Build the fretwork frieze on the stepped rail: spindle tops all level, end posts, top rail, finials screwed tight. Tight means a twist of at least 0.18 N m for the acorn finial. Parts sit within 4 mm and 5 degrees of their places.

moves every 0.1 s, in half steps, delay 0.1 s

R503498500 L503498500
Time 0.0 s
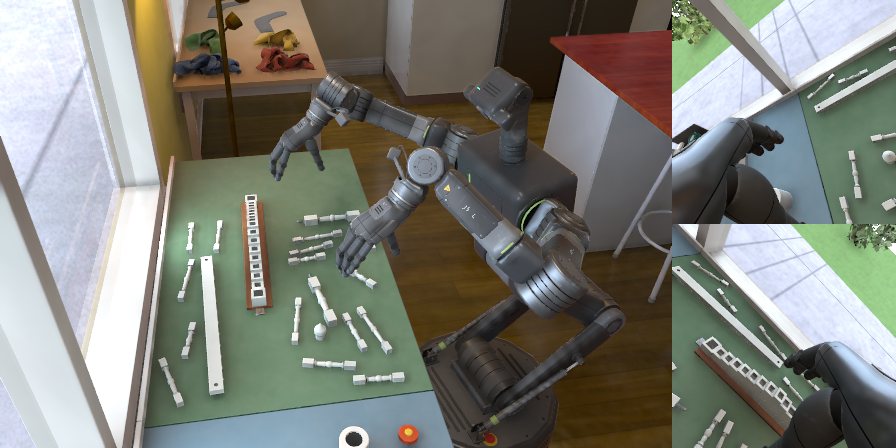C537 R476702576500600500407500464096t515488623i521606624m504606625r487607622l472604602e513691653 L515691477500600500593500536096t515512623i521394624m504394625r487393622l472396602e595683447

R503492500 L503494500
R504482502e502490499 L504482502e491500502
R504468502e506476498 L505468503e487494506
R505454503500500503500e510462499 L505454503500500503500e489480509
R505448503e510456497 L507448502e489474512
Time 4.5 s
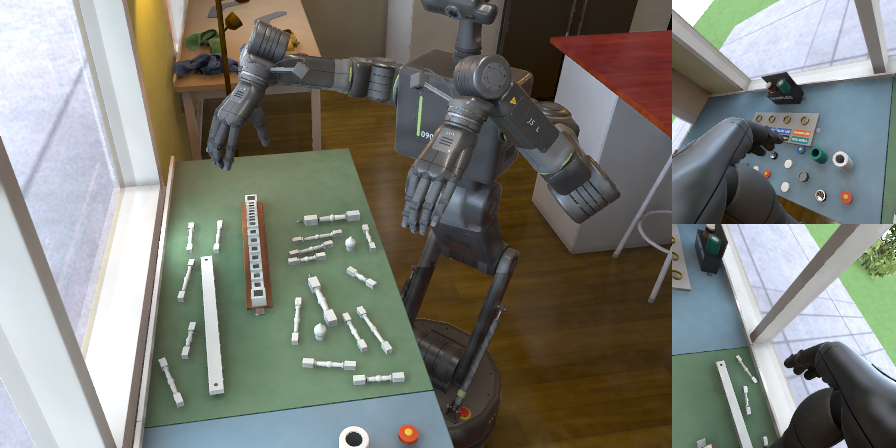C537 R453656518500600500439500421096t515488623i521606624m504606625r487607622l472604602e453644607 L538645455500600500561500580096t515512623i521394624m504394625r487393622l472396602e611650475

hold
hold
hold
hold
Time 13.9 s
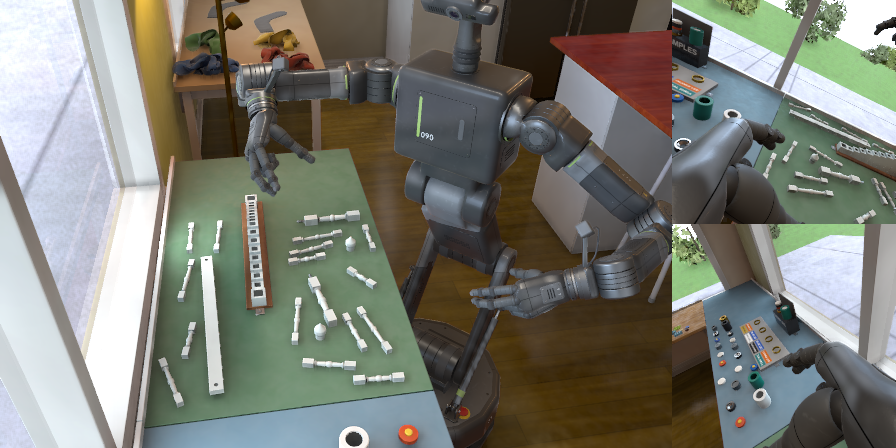C537 R479656500569559458443507418096t515488623i523606624m506606625r490540567l479539560e448662611 L580707474446550568578500562096t515512623i523394624m506394625r490460566l478461560e676700513

R504448502466510413500e500550531
R486442509468512409500e502548533
R467438517468514404500e503544537
R445442525467516399500e505546540
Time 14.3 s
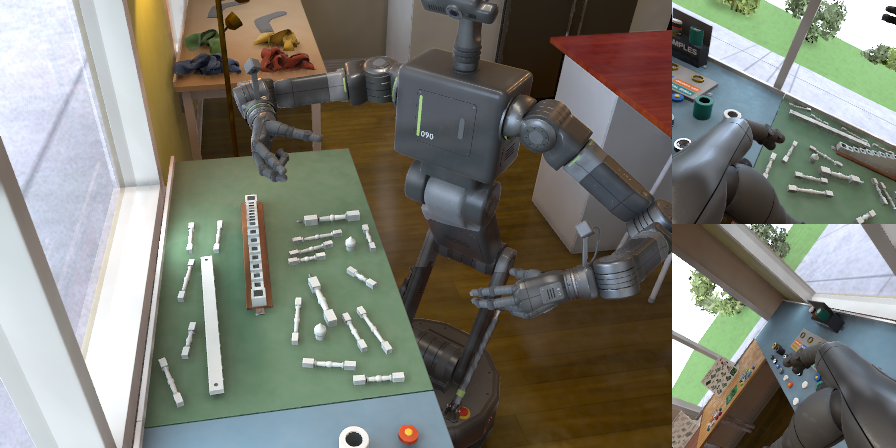C537 R481644499584505446446520418096t515488623i523606624m506606625r490540567l479539560e448671617 L580707474446550568578500562096t515512623i523394624m506394625r490460566l479461560e675700513

R425448535468516397500e506544542
R406458543468518397500e509542542
R386474551468522394500e511540543
R371492562466524392500e512536548
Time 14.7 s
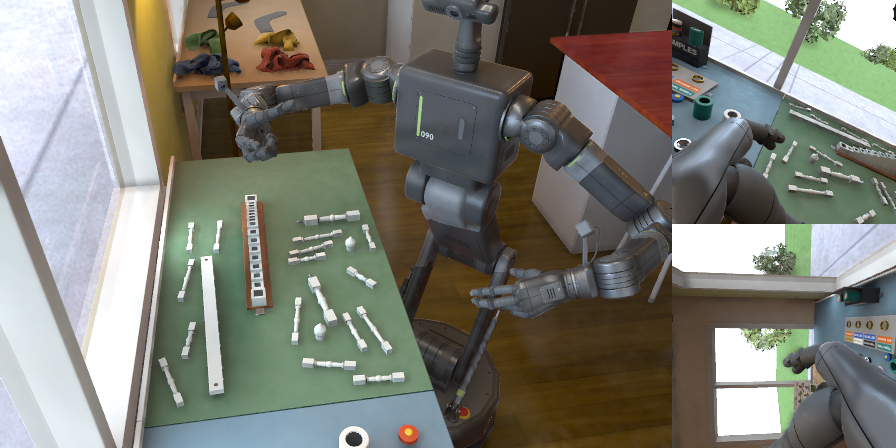C537 R467632504560444443456537418096t515488623i523606624m506606625r490540567l479539560e449679624 L580707474446550568578500562096t515512623i523394624m506394625r490460566l478461560e676700513

R359516572466526392500
R354534584463528395500
R353558596462532396500e516528550
R359580606463538400500
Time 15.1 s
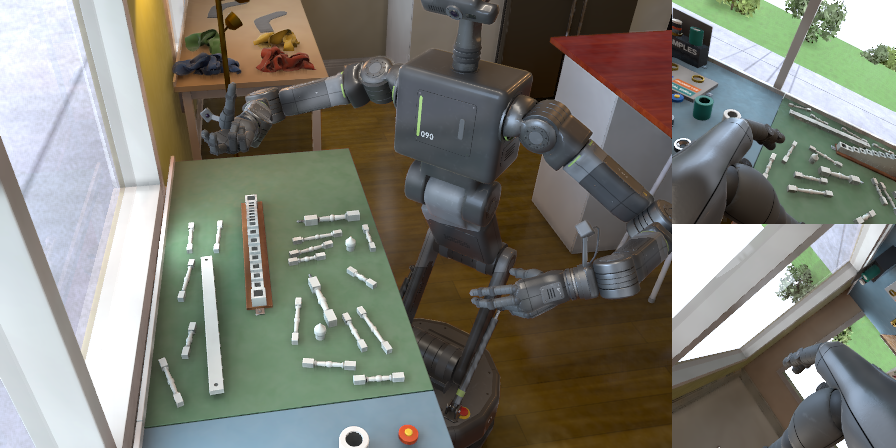C537 R440633517499411454472545415096t515488623i523606624m506606625r490540567l479539560e451685633 L580707474446550568578500562096t515512623i523394624m506394625r490460566l478461560e676700513

R371600614463542403500
R385618624464546405500e517516548
R402632635461550407500e516510547
R421638642460554413500e515504545
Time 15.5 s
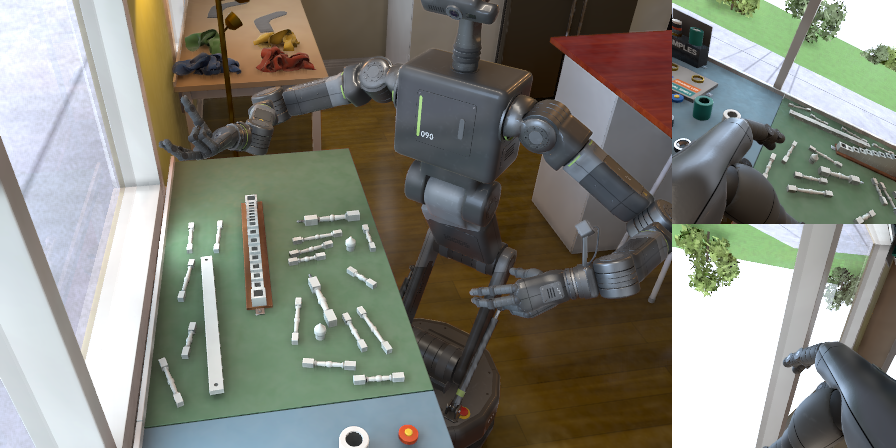C537 R412651538436425482477541412096t515488623i523606624m506606625r490540567l479539560e454689643 L580707474446550568578500562096t515512623i523394624m506394625r490460566l478461560e676700513

R442642651456558414500e516504541
R462640653447562416500e515500540
R484630645437564420500e513498531
R500612623430564426500e509498523
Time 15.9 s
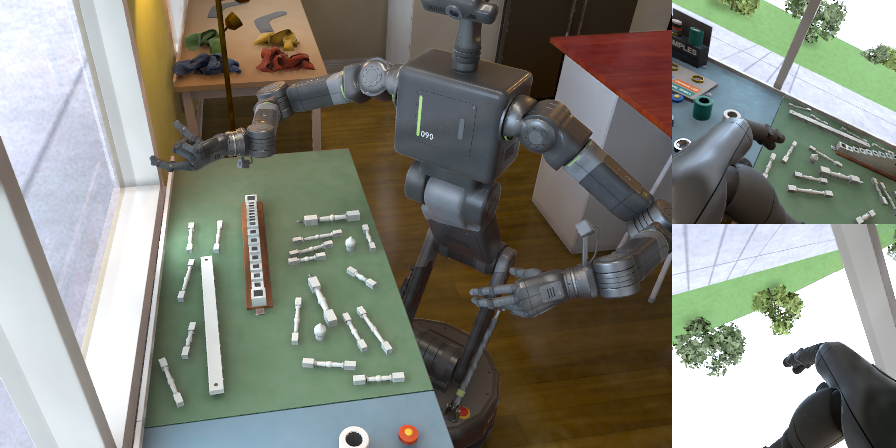C537 R399678567407472525466532412096t515488623i523606624m506606625r490540567l479539560e457689652 L580707474446550568578500562096t515512623i523394624m506394625r490460566l478461560e676700513

R511584593427560439500e506498516
R514562566426556447500e502498509
R516546544427552457500e501498504
R518532527429548463500e500496503
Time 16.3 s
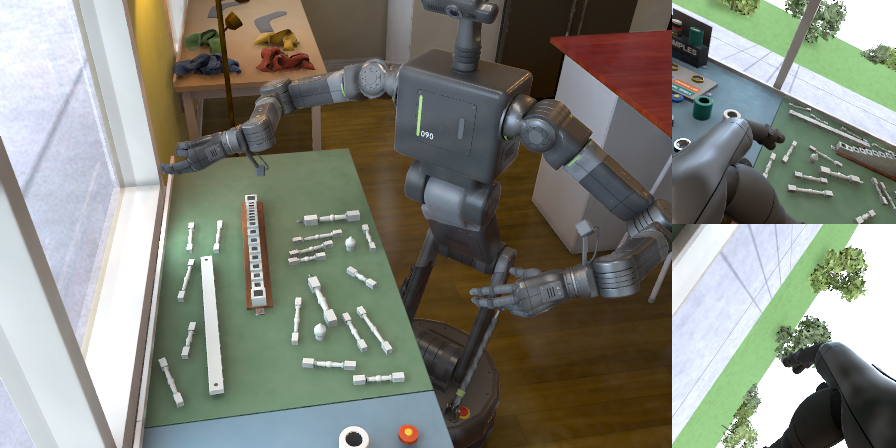C537 R400699588424529558443512419096t515488623i523606624m506606625r490540567l479539560e458688656 L580707475446550568578500562096t515512623i523394624m506394625r490460566l478461560e676700513

R517522517432546469500e500498500
R516514507436544470500e499498498
R517510501441544474500e499500498
R516504497445542476500e499498498
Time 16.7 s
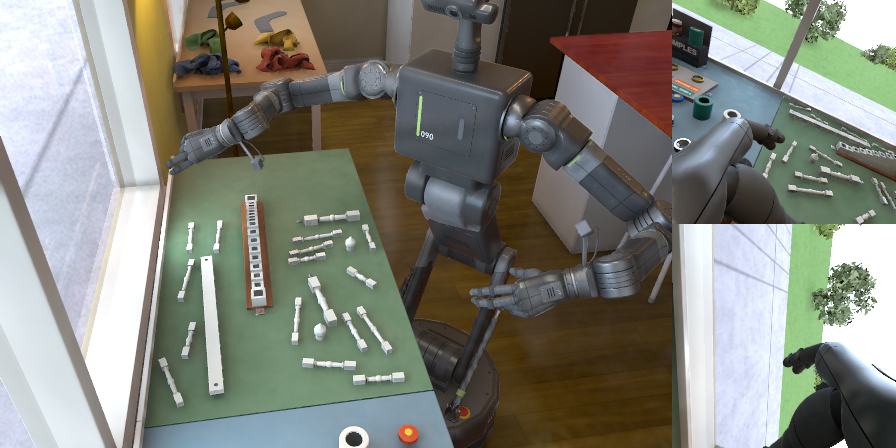C537 R405706592453569555422496438096t515488623i523606624m506606625r490540567l479539560e459687657 L580707474446550568578500562096t515512623i523394624m506394625r490460566l478461560e676700513

R516500494448540479500e499498498
R515496493452536480500e500498500
R514496491459532482500e499498498
R512494492463530484500e500498500
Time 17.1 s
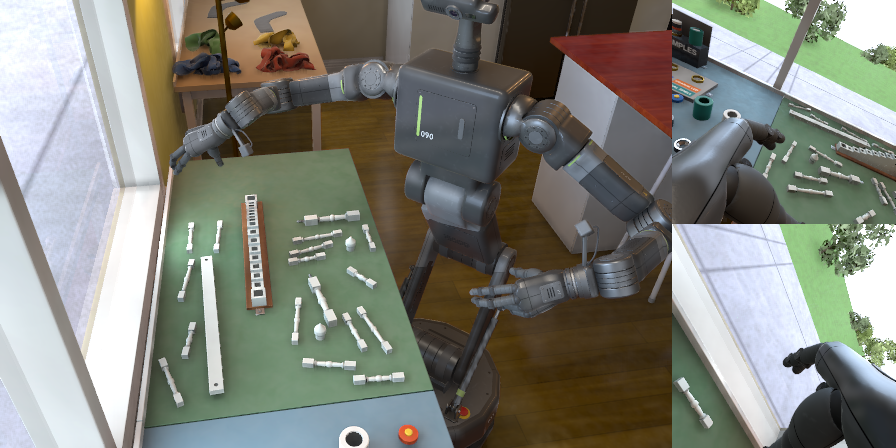C537 R409707591477590536407491463096t515488623i523606624m506606625r490540567l479539560e458687657 L580707474446550568578500562096t515512623i523394624m506394625r490460566l478461560e676700513

R510494494469528485500e499498498
R510492494473524486500e500498500
R508492494477520488500e499498498
R506492495481518490500e499498498
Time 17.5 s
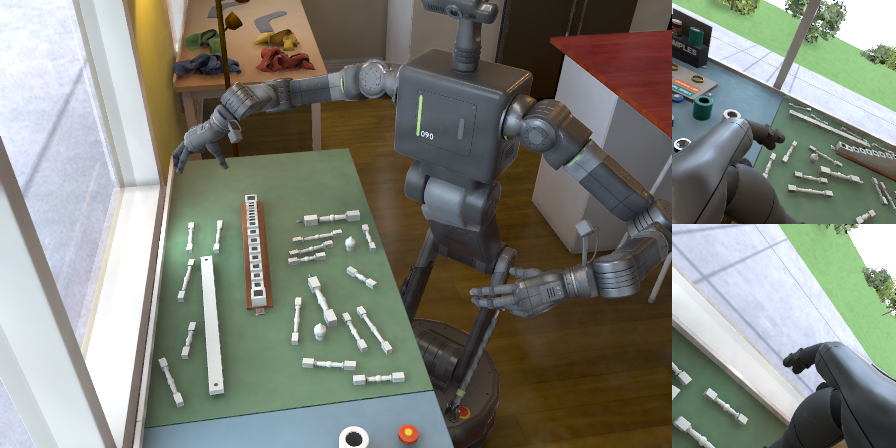C537 R412706589492598518402495482096t515488623i523606624m506606625r490540567l479539560e458687657 L580707474446550568578500562096t515512623i523394624m506394625r490460566l478461560e676700513

R505494496485514492500
R503494497490510495500
R503498497495506497500
hold
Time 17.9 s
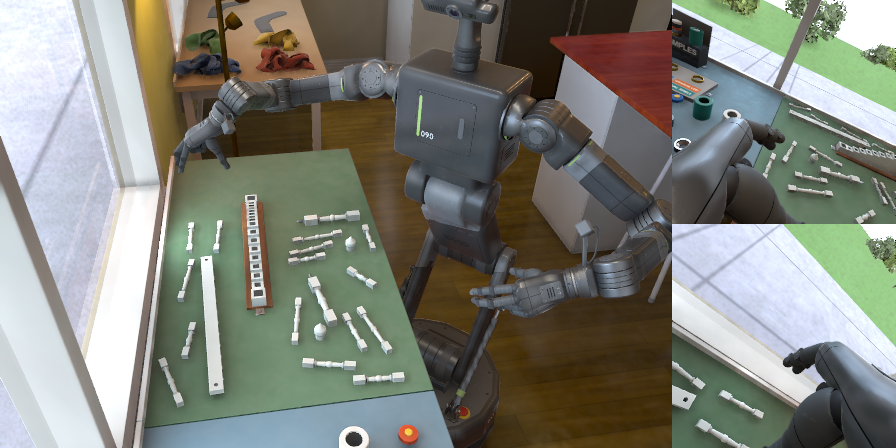C537 R413705588499600508400499492096t515488623i523606624m506606625r490540567l479539560e458687656 L580707474446550568578500562096t515512623i523394624m506394625r490460566l478461560e676700513

hold
hold
R500510500t500504501i500493501m500496500
R500526500t500510501i500487501m500490500
R502554499t500511501i500486500m500488500
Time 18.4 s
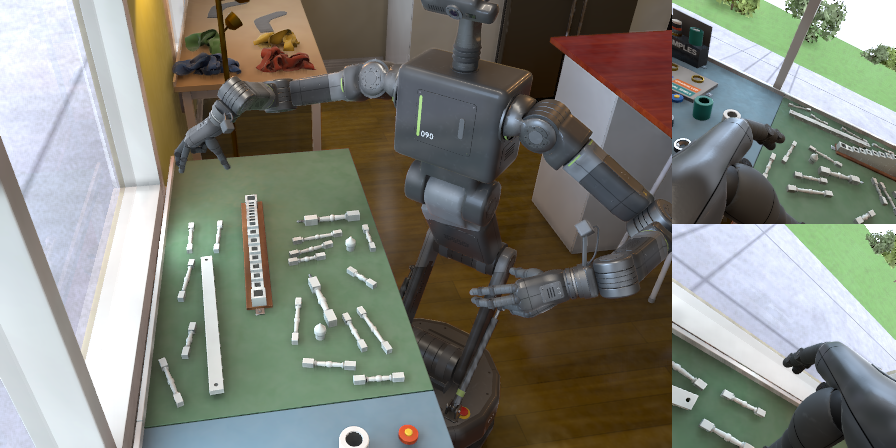C537 R413706588499600507400500493096t515489623i523603625m506605625r490540567l479539560e458687656 L580707474446550568578500562096t515512623i523394624m506394625r490460566l478461560e676700513

R502576499t500513500i501489500m500488500e515516518
R502598499t500512500i501488500m500488500
R500608500498500501500t500512500i500487500m500488500
R499614498t500513500i500488500m500488500
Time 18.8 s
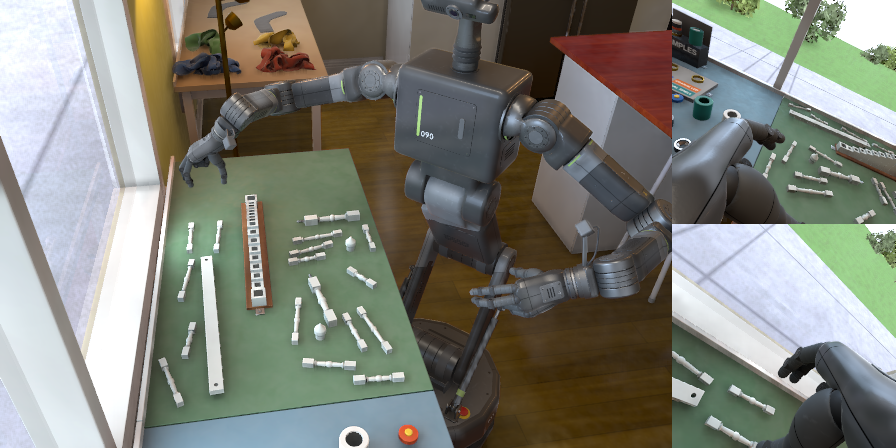C537 R413718588500600508400500493068t515505624i524586625m506589625r490540567l479539560e461690659 L580707474446550568578500562096t515512623i523394624m506394625r490460566l478461560e676700513

R500616500t500511500i500490500m500488500
R500616500t500510500i500495500m500489500
R502614499t500502500i500497500m500495500
R500606497t500503500m501497500
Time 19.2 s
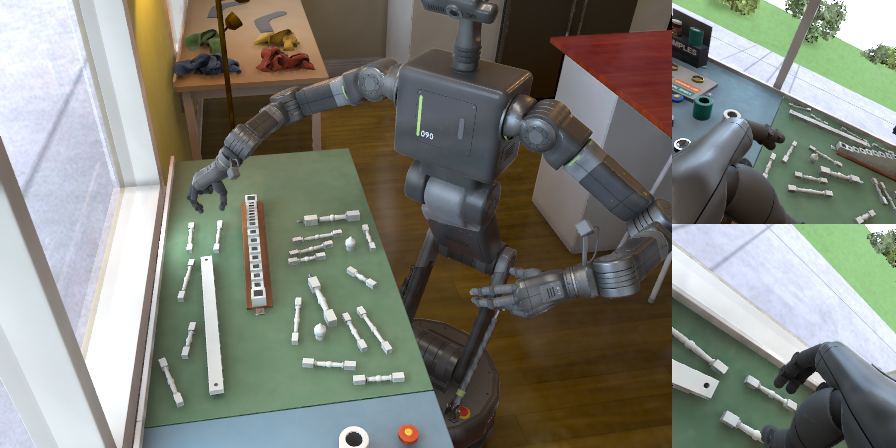C537 R413740588499600507400500493039t515519624i524572625m506574625r490540567l479539560e466698660 L580707475446550568578500562096t515512623i523394624m506394625r490460566l478461560e676700513

R499594498i500498500
R500570500t500511498i499494499m500494498r500501498l500500498
R500548500t500501500i500499500m500499500r500501499l500500499
R500522500t500499500i500502500
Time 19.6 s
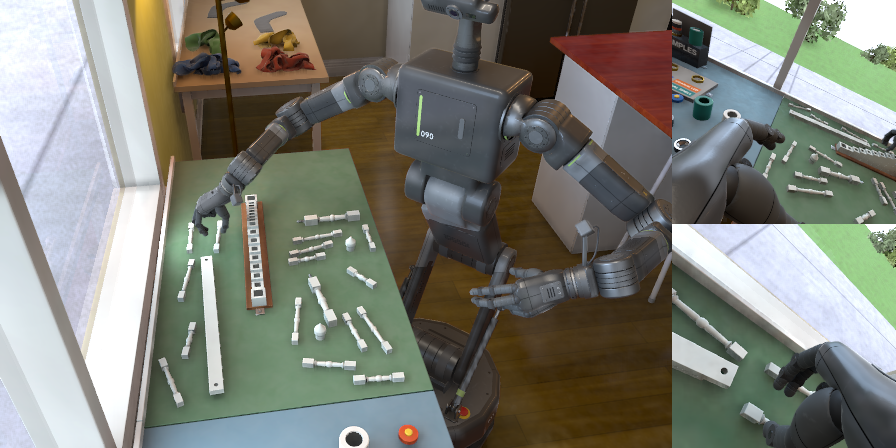C537 R413758587499600507400500493030t515524624i524569625m507570625r490540566l479539559e470706659 L580707474446550568578500562096t515512623i523394624m506394625r490460566l478461560e676700513

Rl500500501
Rm500501500
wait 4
R499498498
hold
hold
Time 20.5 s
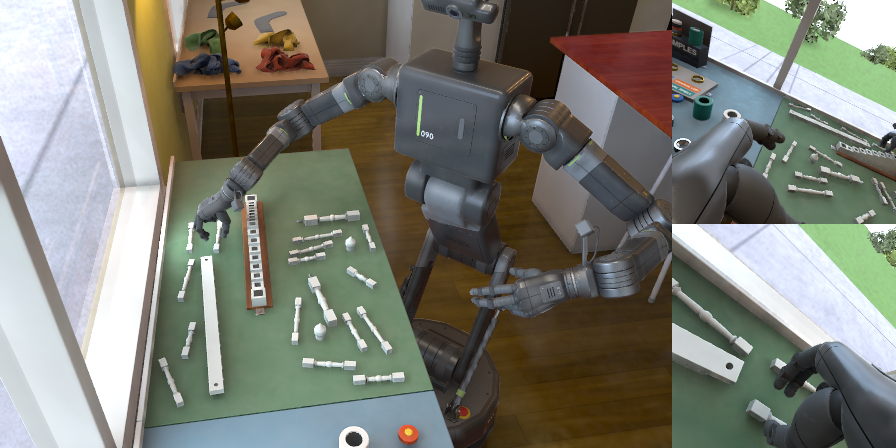C537 R413761587499600507400499493033t515523624i524571625m507570625r490541566l478539560e471707658 L580707474446550568578500562096t515512623i523394624m506394625r490460566l478461560e676700513

hold
R499506498499500498500
R499514498
R499526498
R499534498500498500500
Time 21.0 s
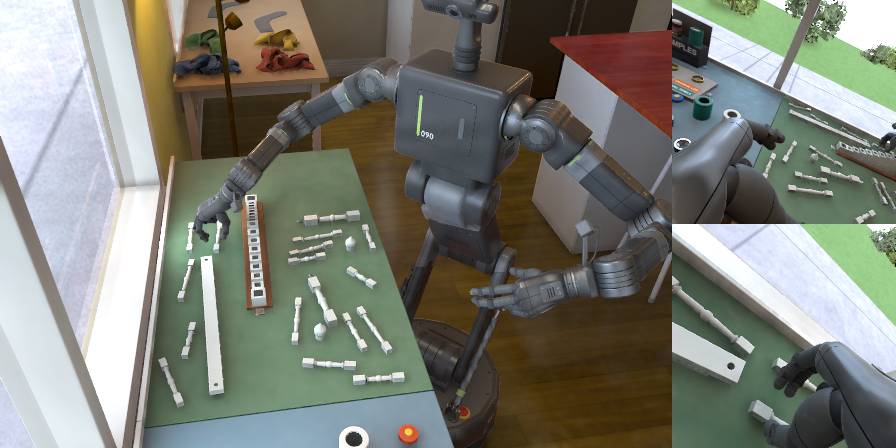C537 R413763587500600506400500493033t515523624i524571625m507570625r490541566l478539560e471708658 L580707474446550568578500562096t515512623i523394624m506394625r490460566l478461560e676700513

R499536498
R499532498t500502500i500498500m500497500e502508493
R499524498i500499500m500499500
R499520498t501509499i500496500m500496499r500500499l500500498
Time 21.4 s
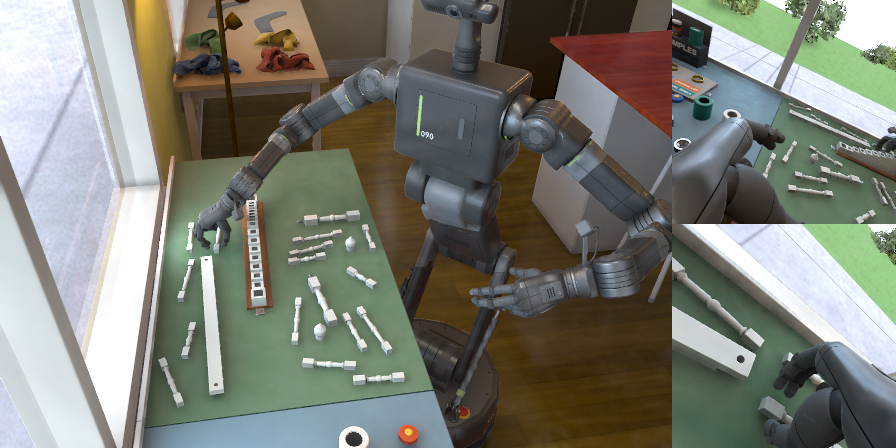C537 R413769587500600506400500493031t515524624i524570625m506569625r490541566l478539560e472710657 L580707474446550568578500562096t515512623i523394624m506394625r490460566l478461560e676700513

Rt500500501i500500501m499500500r500500501l501500500
Rt500507499i500496499m500496499r500500499l501500499
Rt499498501i500499500m500500501r500500501l500500501
Rt500501500i500497500m500499501
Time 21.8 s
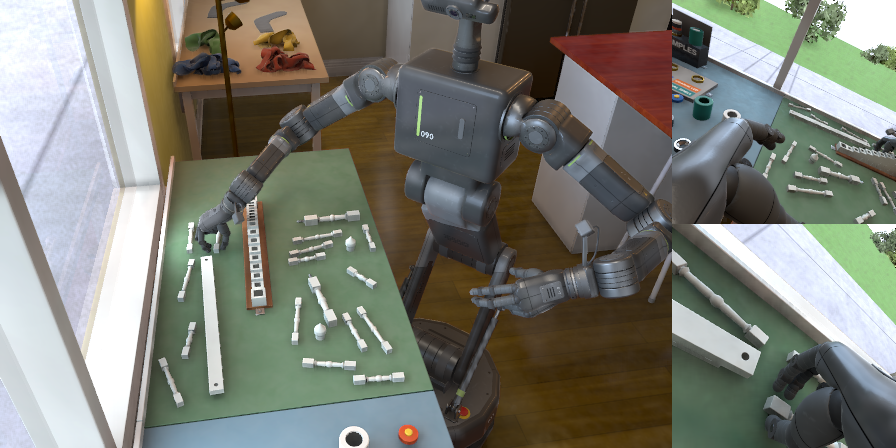C537 R413771587500600506400500492022t515529624i524567625m506566624r490541565l479539559e472711656 L580707474446550568578500562096t515512623i523394624m506394625r490460566l478461560e676700513

Rt500503500i500497500m500496500
R500500500i500495500m500495500
Rt500504500i500495500m500495500
Rt500503500i500496500m500495500
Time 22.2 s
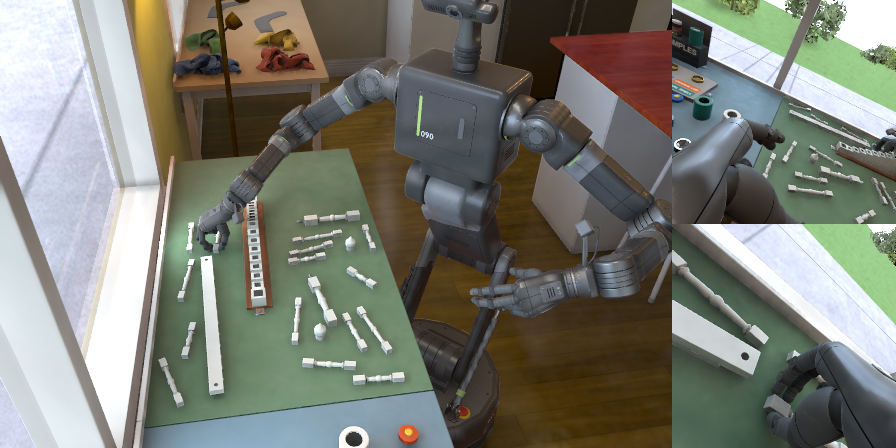C537 R413771587500600506400500492016t515532624i524563625m506562625r490541566l478539560e472711656 L580707474446550568578500562096t515512623i523394624m506394625r490460566l478461560e676700513

Rt500503500i500495500m500495500
Rt500503499i500498499m500498499
Rt501511496i499495498m500496497r500500498l501500498
Rt502520493i498492497m499492496r500500497
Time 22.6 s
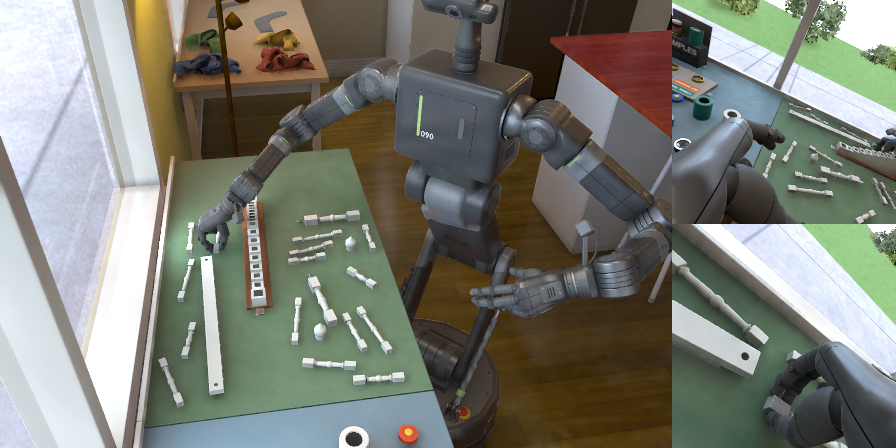C537 R413771587500600506400500492013t515532624i524560625m506560625r490541566l478539560e472711656 L580707474446550568578500562096t515512623i523394624m506394625r490460566l478461560e676700513

Rt502521492i498490497m499491496l501500497
R500496500m499490496r500500497
R500486500i498489496r500500497l501500497
R498468501
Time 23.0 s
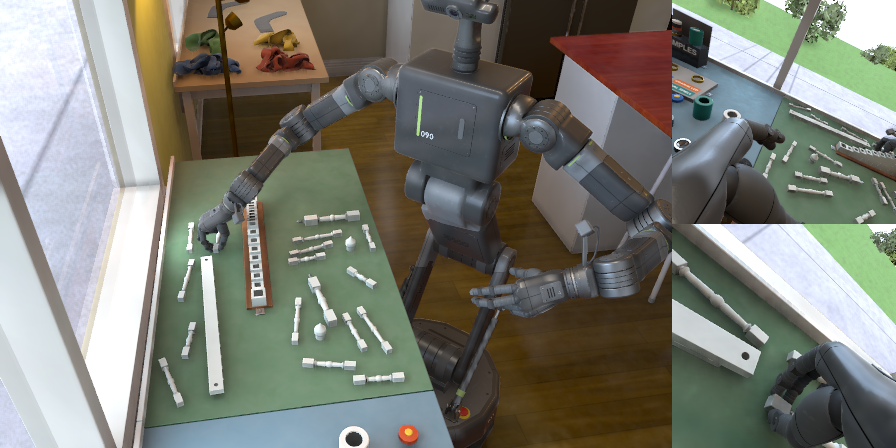C537 R413771587500600506400500492010t516535624i523560625m506559625r491540562l479539556e472711656 L580707474446550568578500562096t515512623i523394624m506394625r490460566l478461560e676700513

R500438506496500498500r499500497l500500498
R503412513490500498500l500500498
R510396528480500498500r500501497
R517394538471500496500l500501498
